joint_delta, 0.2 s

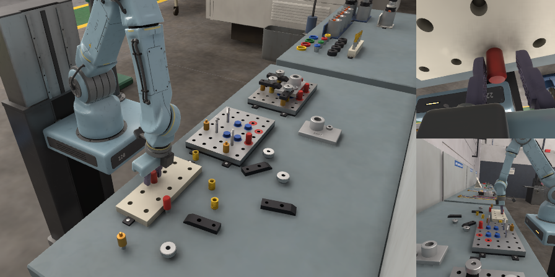R joints 13 32 -5 136 -5 25 -20, 366 -96 43, -16 2 -99, -8 -100 0, 33. Torso joints 503. Base. Camera 871 -672 667, -42 72 -56, 86 51 0

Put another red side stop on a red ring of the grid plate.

R500500500500500500500467
